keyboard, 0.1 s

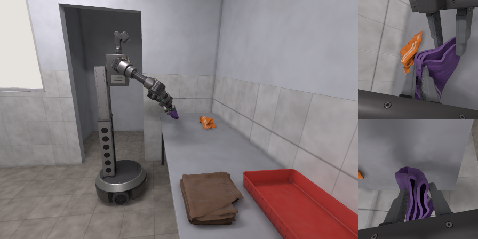R -63 487 1756, 16 68 71, -97 24 -1, 39. L -76 425 1819, 88 44 -19, -46 88 -7, 9. Base. Camera 638, 1 30 95, 100 -4 0

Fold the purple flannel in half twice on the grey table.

L> x5
